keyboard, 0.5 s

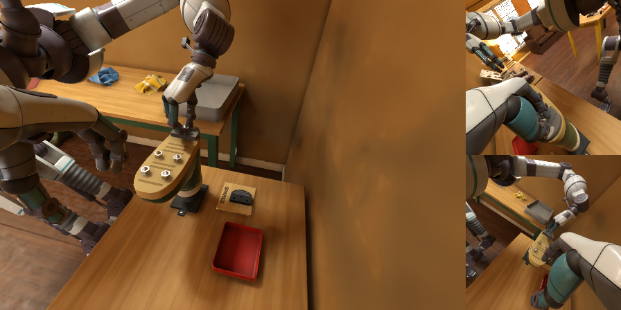R -202 236 209, 0 100 0, 23 0 97, 76, tips 21 10 154, 30 106 155, 6 106 154. L -123 332 532, 1 100 2, 55 -2 84, 8, tips 20 -41 153, 34 -67 154, 10 -72 154. Camera 632, 3 64 77, 100 -5 0

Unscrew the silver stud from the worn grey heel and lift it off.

L> a1 s1 q34 x8 thumb 2 1 1 index 0 -1 1
